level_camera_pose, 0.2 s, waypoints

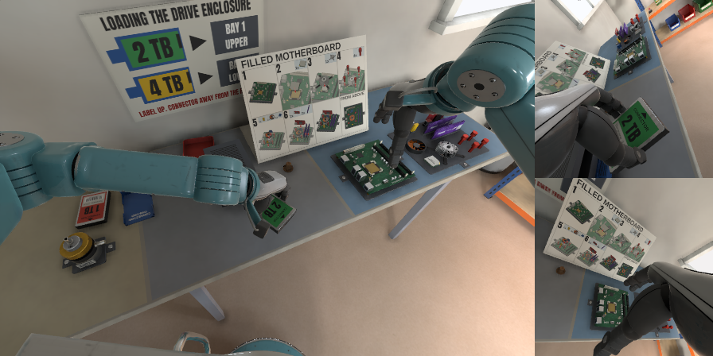R 222 307 340, 0 100 0, 10 0 100, 96, tips 15 -12 123, 21 106 124, 4 106 125. L 7 479 292, 1 100 1, -64 1 -77, 64, tips 15 -8 124, 21 -87 126, 4 -87 125. Base. Head 6 52. Camera 577, 0 78 62, 100 0 0
R555577335500600500510500600096t500500500i500500500m500500500 L502620323501600501436501423064t500500500i500500500m500500500 B500500500 E500500

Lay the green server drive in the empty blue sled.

L489620317500600500430500429049t501468495i499520498m500513498
